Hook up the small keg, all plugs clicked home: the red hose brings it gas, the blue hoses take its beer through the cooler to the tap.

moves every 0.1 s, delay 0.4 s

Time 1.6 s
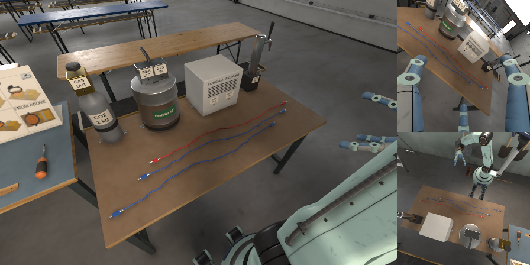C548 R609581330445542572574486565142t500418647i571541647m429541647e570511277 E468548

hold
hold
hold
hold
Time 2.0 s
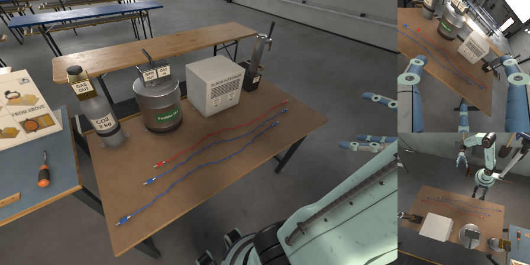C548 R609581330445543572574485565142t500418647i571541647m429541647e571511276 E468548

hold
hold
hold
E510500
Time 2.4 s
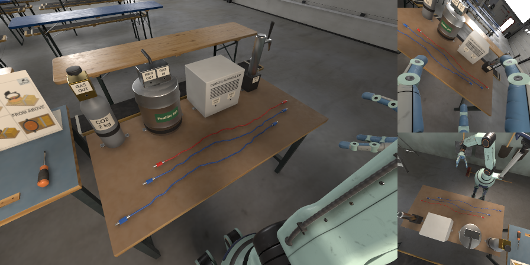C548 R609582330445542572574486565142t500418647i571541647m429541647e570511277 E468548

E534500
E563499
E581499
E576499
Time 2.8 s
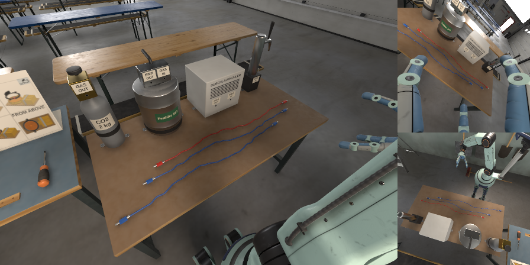C548 R609582330445542572574486565142t500418647i571541647m429541647e569511277 E468548

E551499
hold
hold
hold
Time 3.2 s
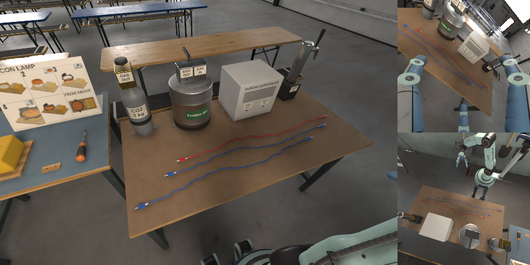C548 R630582299465542584588486544142t500418647i571541647m429541647e579511258 E482548

hold
hold
hold
hold
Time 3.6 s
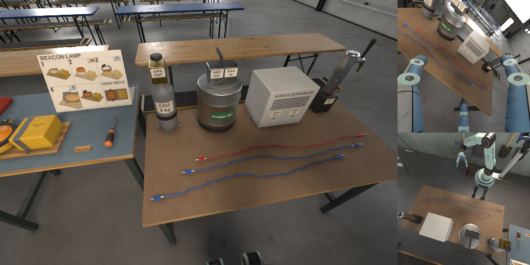C548 R638582282476542587593486533142t500418647i571541647m429541647e581511247 E490548

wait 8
R500503505499498500500t500505500i495497500m505497500
R500507512499496499500t500512500i490494500m510494500
R500514523498493498500t500511500i490494500m510494500
R499520531497490498500t500509499i491495499m509495499
R497525539496487497500t500506500i491495500m509495500
R494527544495486496500t500505500i490495500m510495500
R490529547496485496500t500506500i490494500m510494500
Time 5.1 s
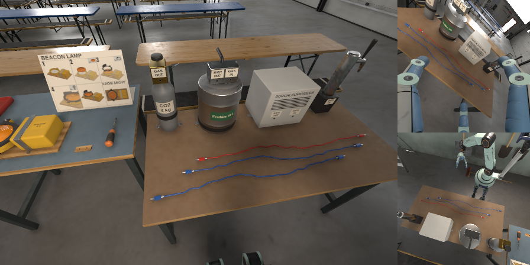C548 R638583284474543586592485535135t500424647i565537647m435537647e583512248 E490548

R487529546497485496500t500507500i490494500m510494500
R485529545497486496500t500508500i490494500m510494500
R482528544497486495500t500508500i490494498m510494498
R478528544497485495500t500508500i490494494m510494494
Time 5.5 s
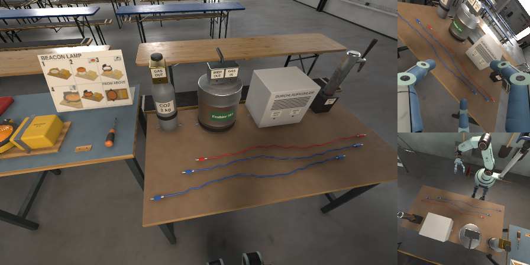C548 R636594300460550577583484553109t500435647i553531647m447531647e589515255 E490548

R475528543498485495500t500509500i490494490m510494490
R473528541499486495500t500509500i489494488m511494488
R471527539499487495500t500512494i492495492m508495492
R469527538499486495500t500512490i497498496m503498496
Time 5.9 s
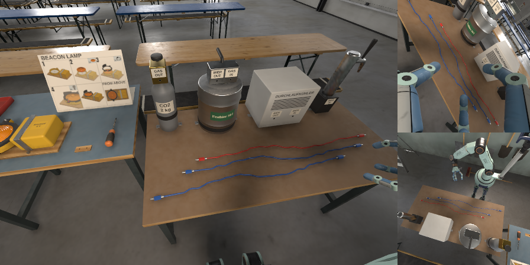C548 R629606320448556564568483571084t500444647i541523646m459523646e594520266 E490548

R467526536500486496500t500512488i498499499m502499499
R465525534500487496500t500510493i498499499m502499499
R463525532500487495500t500508500i491495496m509495496
R460525531501486495500t500495504i499500500m501500500
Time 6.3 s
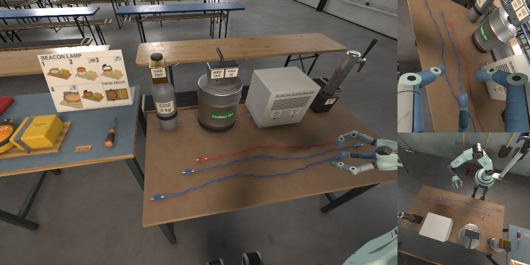C548 R617619337439561550550481585055t500457645i527516634m473516634e594526278 E490548

R459525529501487496500t500498499i502501501
R458523526501487496500t500501496
R457523524502487496500t500505496i496497498m504497498
R455523522502487496500t500510495i486492492m514492492
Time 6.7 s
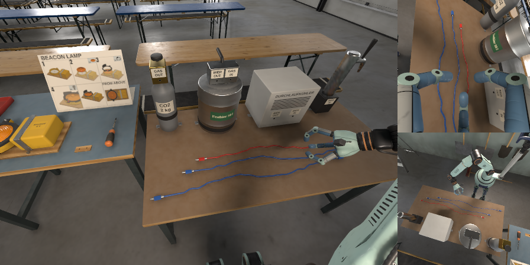C548 R604629350434565538532479592043t500470635i525514632m475514632e592532290 E490548

R454523520502487496500t500501499i501501500m498501500
R453522518502487497500t500498500
R452521517503487497500
R450521514503487497500
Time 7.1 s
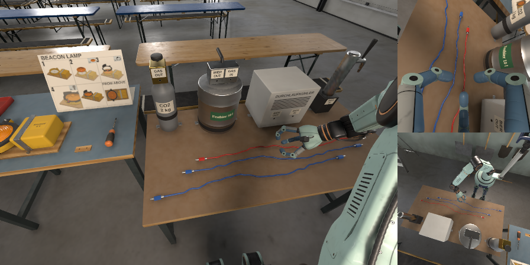C548 R583641363432570523508476597040t500470634i524514632m477514632e586538301 E490548

R450520512503488497500
R450520509503488497500
R448519507504487497500
R448518505504488497500
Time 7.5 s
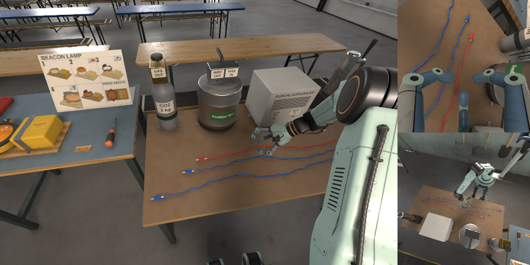C548 R565649370432572512490474596038t500472632i523513631m477513631e577544310 E490548

R449518503504488498500
R453516501503489498500
R460514499503491498500
R471509499502494499500
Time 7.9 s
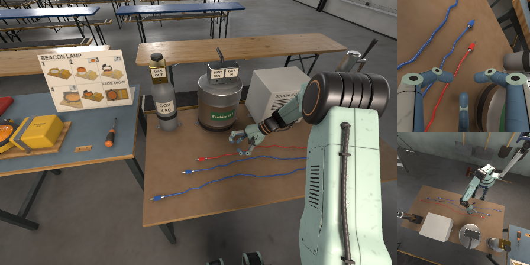C548 R540660375435576501467470590042t500471632i525514632m475515632e566550317 E490548

R483505499501496500500
R492502499501498500500
R498501500
R500500500
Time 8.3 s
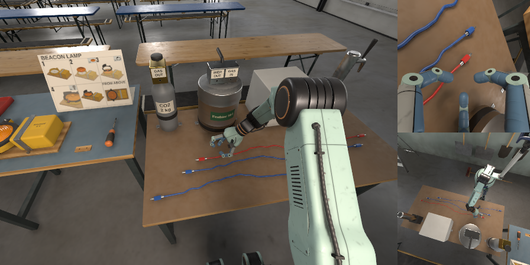C548 R520667376438578494452468582042t500471632i525514632m475515632e554554321 E490548

hold
R500500500
R496503499
R491507498
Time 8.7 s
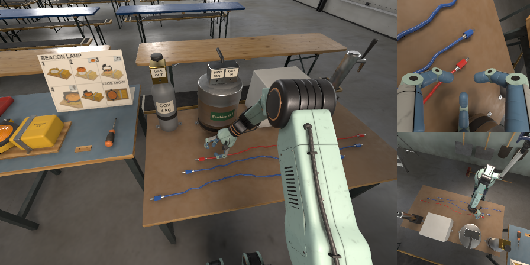C548 R515668375438578493449467579042t500471632i525514632m475515632e552555322 E490548

R484513496500499500500
R478518495
R477521495500499500500
R481521495500499500500
R488518497
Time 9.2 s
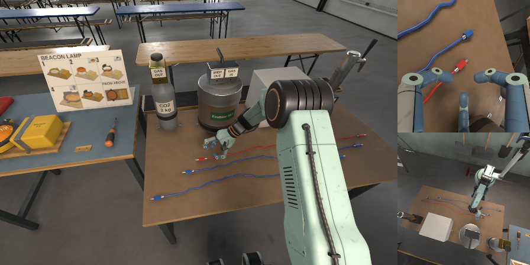C548 R513670375438578493449467579042t500471632i525514632m475515632e551556322 E490548

R495516499
R498512499
R499507500
R500503500
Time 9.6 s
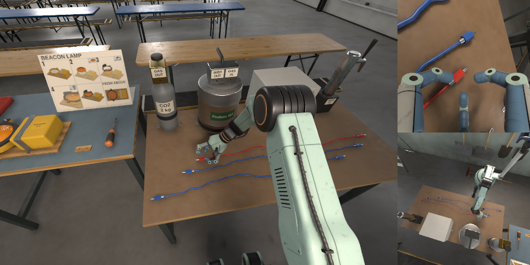C548 R505678373438578492448467578042t500471632i525514632m475515632e546561324 E490548

hold
hold
hold
R500501500t500507500i496498500m504498500
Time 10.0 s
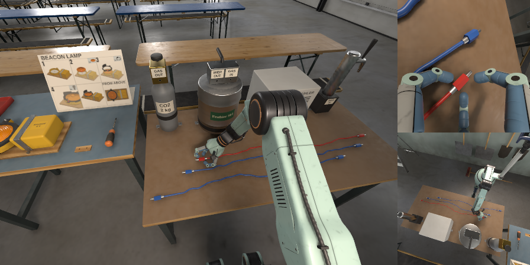C548 R503683372438578492448467578042t500471632i525514632m475515632e545565326 E490548

hold
R500502500i496498500m504498500
R500502500t500503500i496498500m504498500
R499502500t500502500i496498500m504498500
R499502500t500502500i496498500m504498500
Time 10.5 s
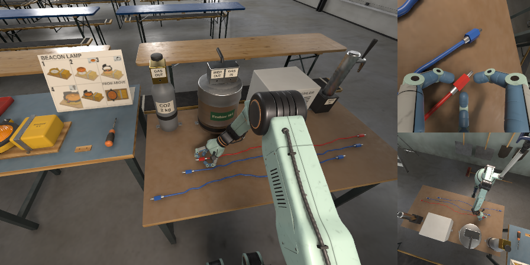C548 R503684372438578492448467578040t500473633i524514632m476514632e545565326 E490548

R500502500t500503500i496497500m504497500
R500503500t500503500i496497500m504497500
Rt500504500i496497500m504497500
Rt500499500i496498500m499500500
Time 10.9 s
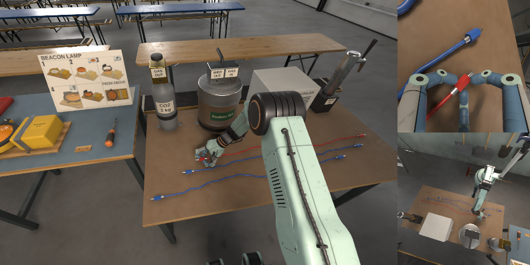C548 R503684372438578492448467578027t500479632i518511632m481511632e545566326 E490548

Rt500498500i496498500
Rt500500499i499500500m501499500
Rt500504499i497498498m505496498
hold
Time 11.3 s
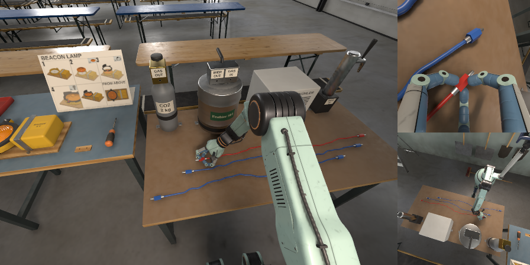C548 R503685372438578492448467579018t500482633i514508632m485510633e545566326 E490548

Ri496498498
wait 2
R500501501
R500499500
R500492500
R499485500t500503498i499500500m504496497
R499476500t500505497i499500500m506495496
R498470500498501499500i498499500m507494495
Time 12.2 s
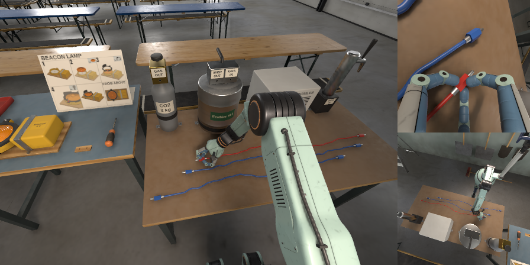C548 R503685372438578492448467578016t500482632i512506631m486509632e545566326 E490548

R497468498496502496500t500506497i497499499
R495469497495504493500i497498499m508493494
R493472498494507490500t500507496m508492493
R492475499494509488500
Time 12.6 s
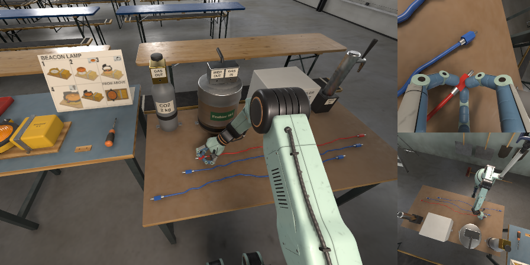C548 R503678372438578492448466578015t500483632i510506630m486509633e545561324 E490548

R491476500495510487500t500508495i497498498m509491492
R491476502496511488500i496498498m511491491
R492476504498512488500t500509494
R492476505499513488500i498499500m510490491
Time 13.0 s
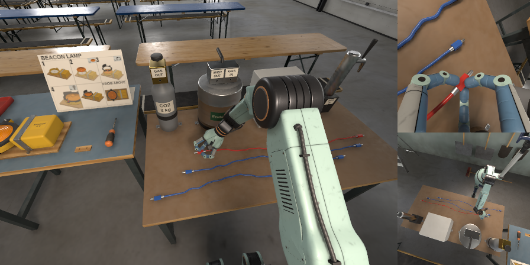C548 R501665371445583490450477584014t500483633i509505630m486509633e542551318 E490548

R491475506501514489500t500506496i501501502m508491493
R490475507502515490500i502501503
R490475508503515491500
R490475509504515492500t500507495i500500502m508490492
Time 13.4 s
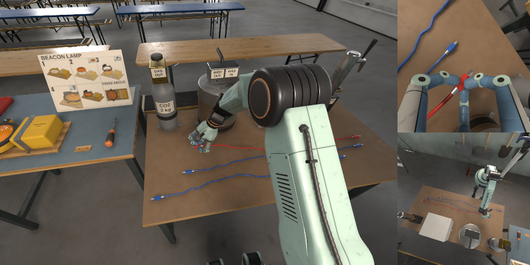C548 R498655372460591493462490592013t500483633i508504629m486509633e537543312 E490548

R489474509506516494500i500500501
R488474509507517495500i500500501
R488474509507517496500
R487474509507517497500
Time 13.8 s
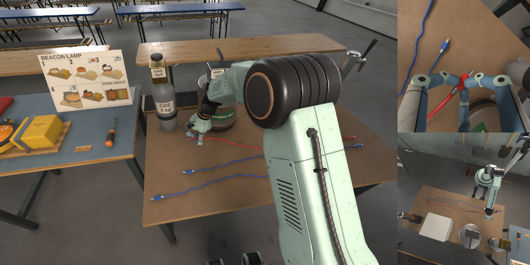C548 R494645375473596503482492598014t500483633i509505630m486509633e533536305 E490548

R486473509509517498500
R485474508509517500500i500500501
R485474506509517501500t500508495i499500501m509490491
R484474506510516502500i500500501
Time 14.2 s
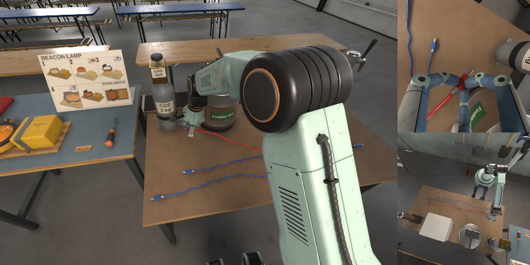C548 R490634380483597517505484599014t500483633i510505631m486509633e530532299 E490548

R483474505510516504500m509491492
R483475503510515506500
R483474502510515507500t500508494m509490491
R482474501510515508500t500509494i498499500m510490490
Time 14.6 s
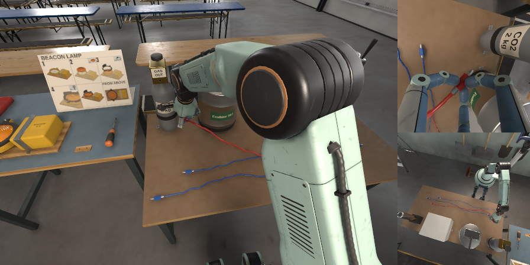C548 R484622383490594532529472591014t500483633i510506631m486509633e528528294 E490548

R481474500510514509500t500509493i497498499m511489489
R480475499509512510500t500509494i499499501m510490491
R480476499509511511500t500507495m508491492
R482479502508510511500i500500501
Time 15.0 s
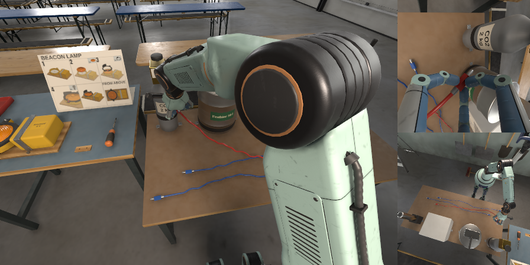C548 R477612385492588546549463579015t500483633i510506631m486509633e526525288 E490548

R484485509506508509500
R486492517504506507500
R489500526502503504500
R492506532
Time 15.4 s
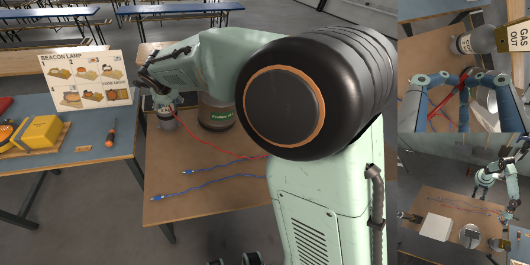C548 R468600386490579561570462560014t500483633i510505631m486509633e525522284 E490548

R494508532t500508494m509490491
R496507529501500500500t500508495m509491492
R497505520t500508494m509490491
R498503512t500509494i498499500m510489490
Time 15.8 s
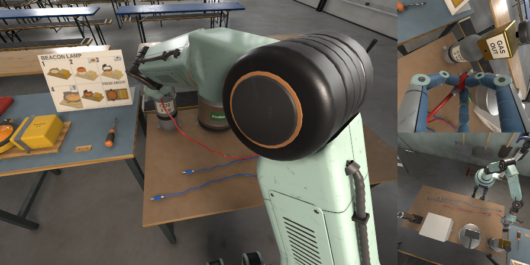C548 R462595393488574567579466551015t500483633i510506631m486509633e522525287 E490548

R500501505t500508494i499499500m510490490
Rt500507496i500500501m508491493
hold
Rt500507495m508491492
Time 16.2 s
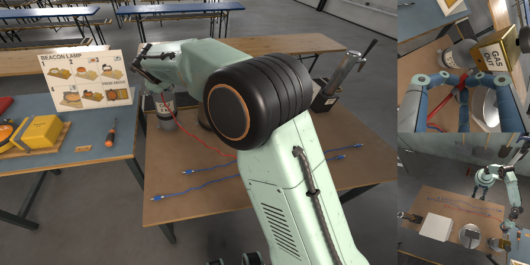C548 R460598404488573567579466551014t500483633i510506631m486509633e517533295 E490548

hold
hold
hold
hold
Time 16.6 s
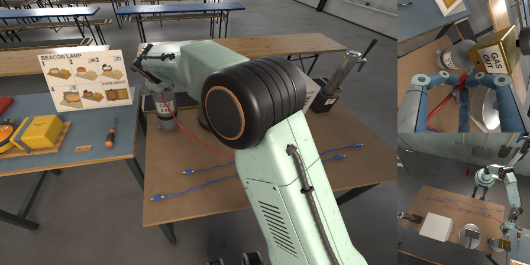C548 R460599406488573567579466551014t500483633i510506632m486509633e517534296 E490548

hold
hold
hold
hold
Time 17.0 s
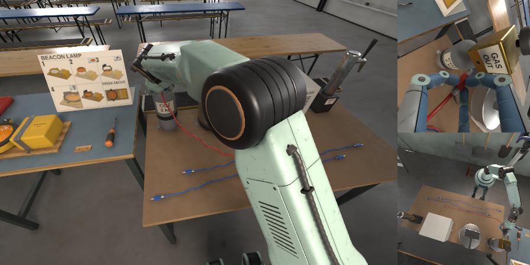C548 R460599406488573567579466551015t500483632i511506632m486509633e517534296 E490548

hold
hold
hold
hold
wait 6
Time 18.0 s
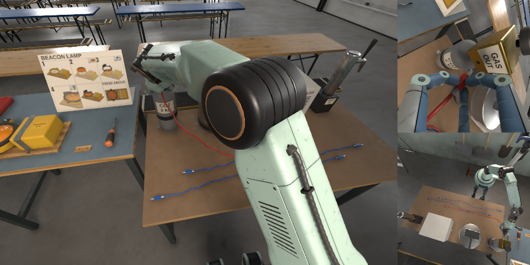C548 R460599406488573567579466551015t500483632i511506632m486509633e517534296 E490548

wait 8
R499500505499502500500
R498500509498503500500
R496501512497504499500
R496500514497505499500
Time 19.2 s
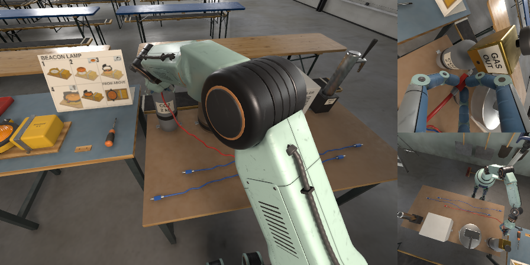C548 R460599406488573567579466551015t500483632i511506632m486509633e517534296 E490548

R496501513
R498501509
R499499506500501500500
R500499504
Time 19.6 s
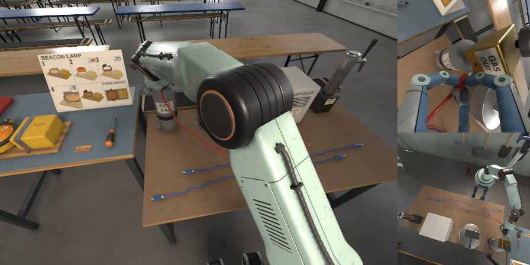C548 R459599409491575566581467549015t500483632i511506632m486509633e515538299 E490548

R499500503
hold
R500500500
hold
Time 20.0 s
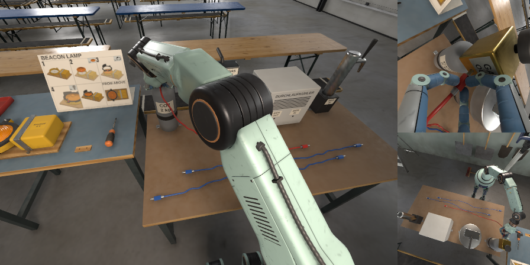C548 R458599414494576565582467547015t500483632i511506632m486509633e512544303 E490548

hold
hold
R500499501502500500500
R500499503505500501500
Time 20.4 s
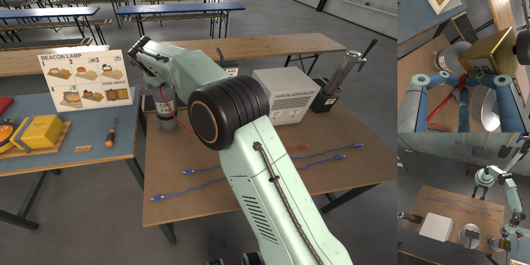C548 R458599414494576565582467546015t500483633i511506632m486509633e512545303 E490548

R499499505507500501500
R499498506507500501500i498499499
R498499506506500501500i492496493m510491492
R499499505505500501500t500509495m511491492
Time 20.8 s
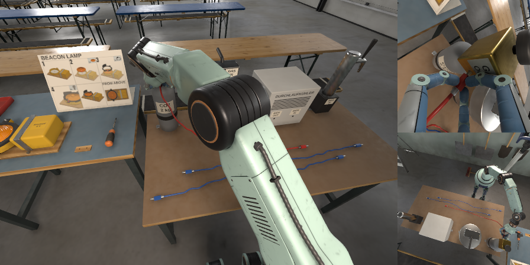C548 R458599415494575566582466546015t500482633i511506632m486509633e512545303 E490548

R499499503i494497495
Ri500499500m511490491
Ri501500502
hold
